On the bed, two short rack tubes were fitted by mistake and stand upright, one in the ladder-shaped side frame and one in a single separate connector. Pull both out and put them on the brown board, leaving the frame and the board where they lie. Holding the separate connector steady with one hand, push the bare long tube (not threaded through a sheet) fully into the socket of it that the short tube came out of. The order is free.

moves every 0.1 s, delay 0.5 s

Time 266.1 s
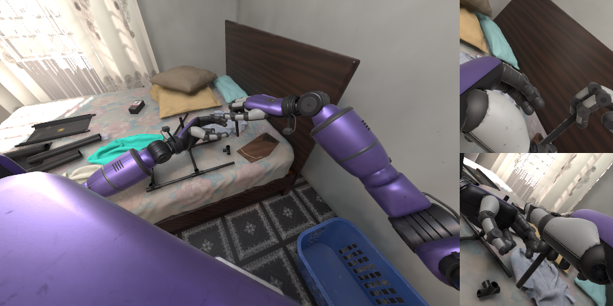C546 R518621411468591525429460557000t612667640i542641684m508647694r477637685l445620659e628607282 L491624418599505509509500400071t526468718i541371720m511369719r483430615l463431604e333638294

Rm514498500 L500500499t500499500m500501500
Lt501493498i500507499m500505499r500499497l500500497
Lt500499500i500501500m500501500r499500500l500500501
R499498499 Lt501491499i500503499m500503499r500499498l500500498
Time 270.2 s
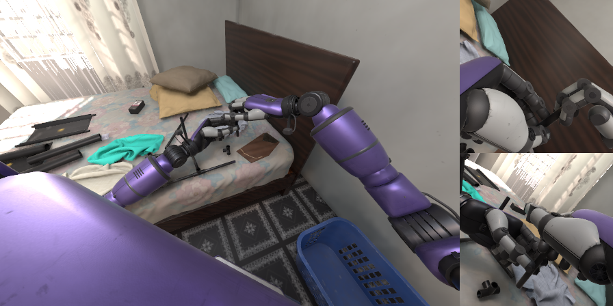C546 R518620412468591525429459557000t612667640i542641683m508647694r477637685l445620659e628607283 L505622419599494511511497401010t526435718i542399720m511399719r483429605l463429595e351651294

Rt506490509i512569473m503598468r486595485l477573499 Lm499511495r499498498
Rt503493506i507536471m503563462r488570469l476568478
Rt500497502i502514484r494532475l484541473 Lr499498498
Rt500499501i501508490m501509488r498514484l493518482
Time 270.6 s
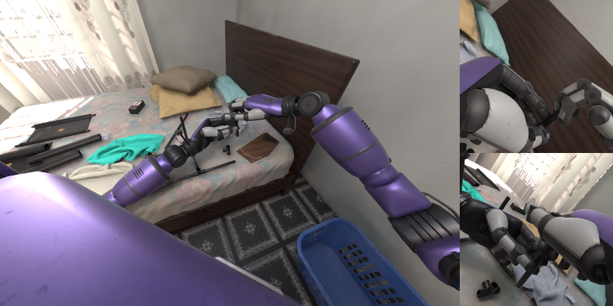C546 R518620412468591525429460557000t613666641i545661696m507660702r476643689l444621661e628607283 L505622419599494511511497401010t527435717i542399720m511400719r483428600l462428591e351651294

Ri500502497m500503496l498507491 Lr500499499
Ri500500501
Rm500499501 Le497494510
Le493490514
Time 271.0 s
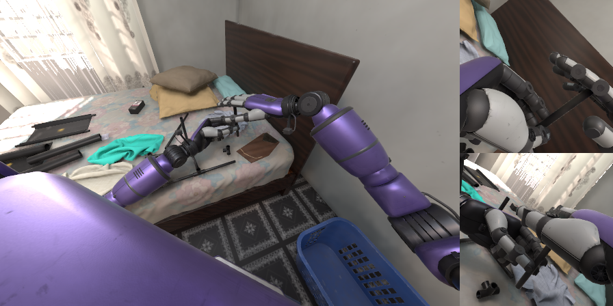C546 R517620412468591525429459557081t620654651i559752668m510771676r461750675l418705656e628607283 L505622419599494511511497401010t526435717i542399720m511400719r482426598l461427589e351651294

Le494490514
L499502500e494490514
Le494489515
Le494489515
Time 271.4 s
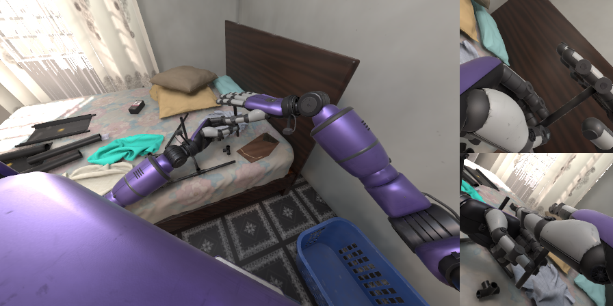C546 R518620412468591525429459557086t621654651i560756662m510776670r460759664l414717643e628607283 L505622419599494511510497401010t526435717i542399720m511400719r483425598l461427589e350650295

Le494489516
Le494489515
Le495489515
Le496489515
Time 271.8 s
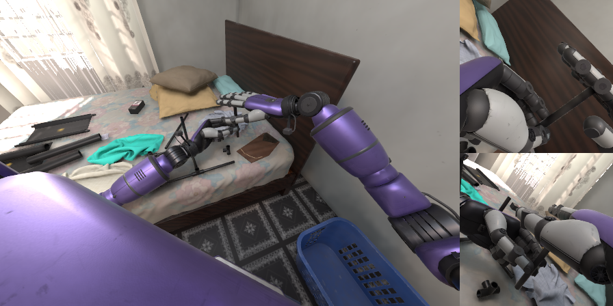C546 R518620412468591525429459557085t621654651i560756663m510775671r460759664l414717643e628607282 L505623419599494511511496401010t526435717i542399720m511400719r483425598l461427589e347647298

Le495489515
Le495488516
Le496488516
Le496487516
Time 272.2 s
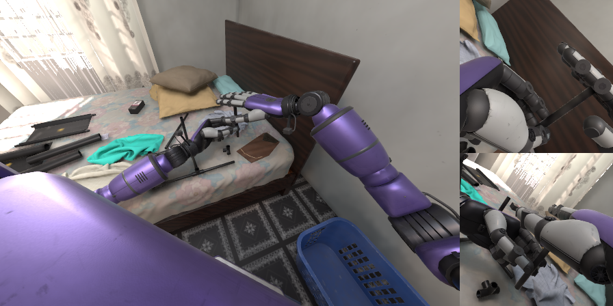C546 R518620412468591525429459557085t621654651i560756663m510775671r460759664l414717643e628607282 L505623419599494511511496401010t526435717i542399720m511400719r483425598l461427589e343643301

Le496486516
hold
hold
hold
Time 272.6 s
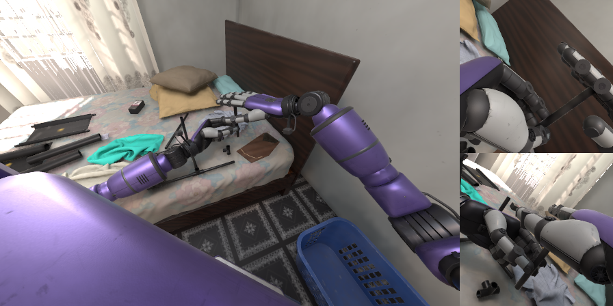C546 R518620412468591525429459557085t621654651i560756663m510775671r460759664l414717643e628607282 L505623419599494511511497401009t526435717i542399720m511400719r483425598l461427589e340638305

hold
hold
R502488497
R505477494e506490503
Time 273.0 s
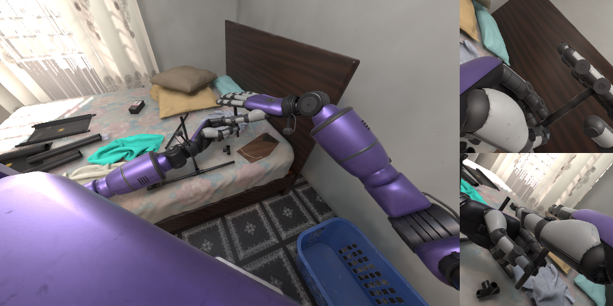C546 R518620412468591525429459557085t621654651i560756663m510775671r460759664l414717643e628607283 L505623419599494511511497401009t526435717i542399720m511400719r483425598l461427589e338635308

R510466491
R515465488 L500499499500500501500
R526474483 L502500500499499503500
R537486477 L504500500497498507500
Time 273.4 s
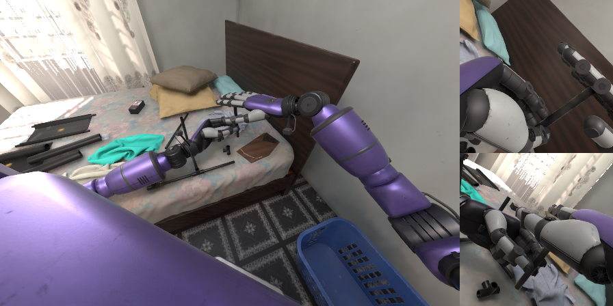C546 R518620412468591525429460557085t621654651i560756663m510775671r460759664l414717643e628607283 L505623419599494511511496401009t526435717i542399720m511400719r483425598l461427589e338634308

R543495475 L506501500496497511500e491460541
R543498474 L506502500495497514500e495458543
R539499475 L507504500494498516500e500458544
R537498478 L508503501495498515500e505462542
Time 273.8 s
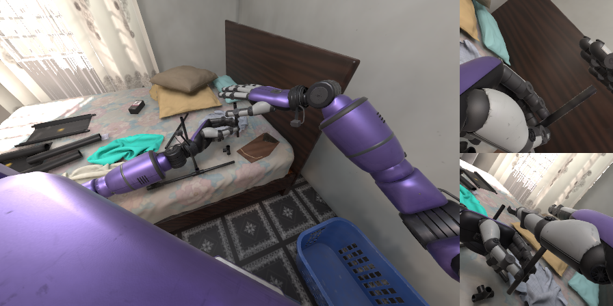C546 R523606407468591526429459557085t620654651i560756663m510775671r460759664l414717643e636601281 L505623419599495511511496401009t526435717i542399720m511400719r483425598l461427589e337632310

R537498478 L508502501495498515500e511468539
R540498477 L508503501494498516500
R543498474 L510503501494499517500
R544498473 L512503501494499517500
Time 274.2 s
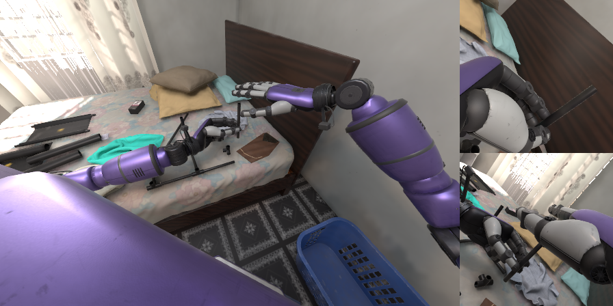C546 R541604397468590528430457557085t620654651i560756663m510775671r460759664l414717643e650604269 L508626420598511517518491402009t526435717i542400720m511400719r483425598l461427589e334617325

R545498474 L512503502494498517500
R545498474e522495474 L513503502493497517500
R545498473 L513503502493497517500
R545498473 L514503502494497517500e549496532
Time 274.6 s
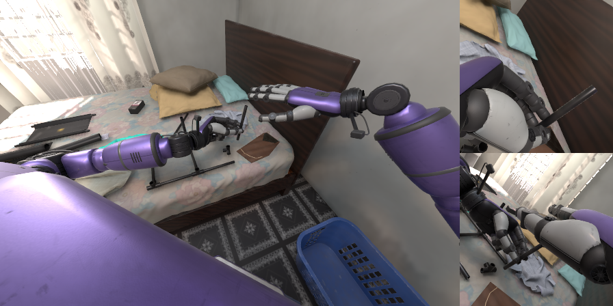C546 R558603387468590528430457557085t620654651i560756663m510775671r460759664l414717643e661606257 L511629421592533521526487404009t526435717i542400720m511400719r483425598l461427589e338607338

R545498473 L514503503494497517500e552495531
R543498475 L515504503494497517500e555496529
R538498478 L515504503493497517500e557496527
R529499483 L515504503494496516500e559494524
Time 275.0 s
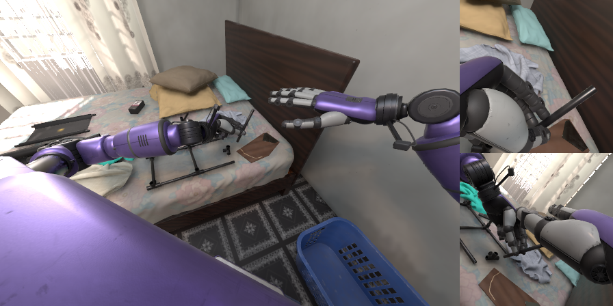C546 R577601375468590528430457557085t620654651i560756663m510775671r460759664l414717643e672605242 L515633422580557521535484408009t526435717i542400720m511400719r483425598l461427589e353604351

R518499489 L515504504494496516500
R508500495 L515505503494496517500
L516506504494496517500
L516506503494496516500
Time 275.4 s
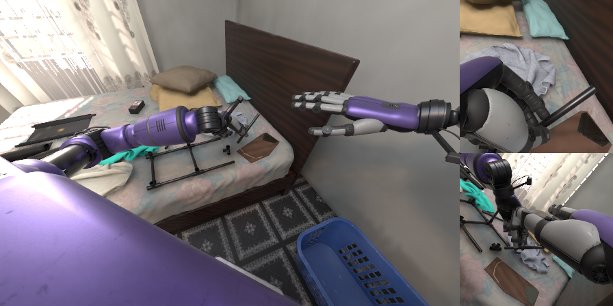C546 R595600364467590528430457557085t620654651i560756663m510775671r460759664l414717643e680604227 L519637423562576518543485411009t526435717i542400720m511400719r483425598l461427589e373601363

L516505504494496516500
L516506503495496516500e560485507
L516506503495496516500e558477507
L515507503496496515500e556473505
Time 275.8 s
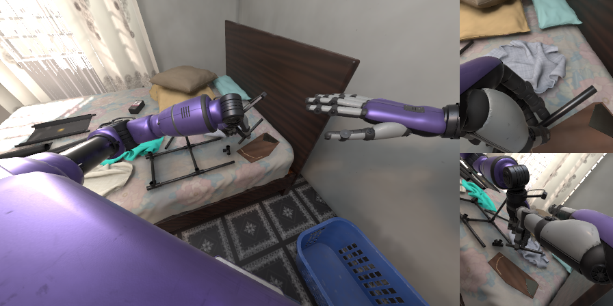C546 R602600360468591526429458557085t620654651i560756663m510775671r460759664l414717643e682603224 L523641424541591512552488416009t526435717i542400720m511400719r483425598l461427589e397596371

L512507503497496512500e547475502
L508511502498498507500e531482500
L504516501500500503500t504476492i497515495r499499500e518489500
L503519500500500501500e512493500
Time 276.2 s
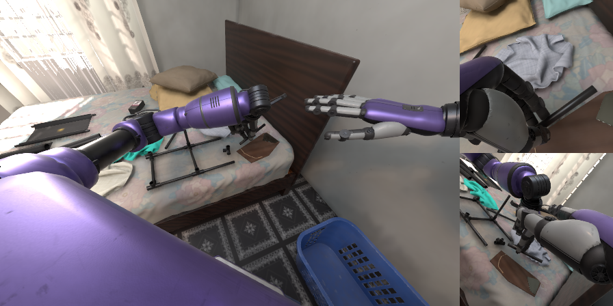C546 R602600360468591525429460558085t620654651i560756663m510775671r460759664l414717643e682602225 L527645426516599504560493420009t526435717i542400720m511400719r483425598l461427589e421588375

L503518499500500500500e511494500
L502512500500500500500e508496499
L500509500e506500498
L500509499e505500499
